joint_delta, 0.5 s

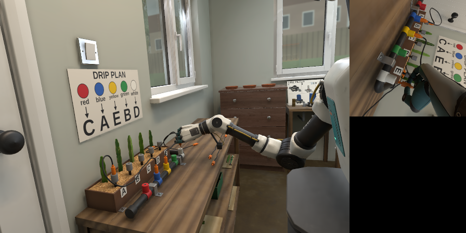R joints 30 32 100 50 -47 -89, 676 -372 101, 85 -34 -40, 37 93 1, 0, tips 18 36 106, 18 57 108, 7 45 63, -10 43 56, -22 42 51. Torso joints 188. Base. Camera 198 504 409, 48 -86 -18, -88 -47 -8

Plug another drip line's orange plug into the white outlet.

R501502493514503504499t503526481i506475481m500500500r500500500l500500500 B500500500
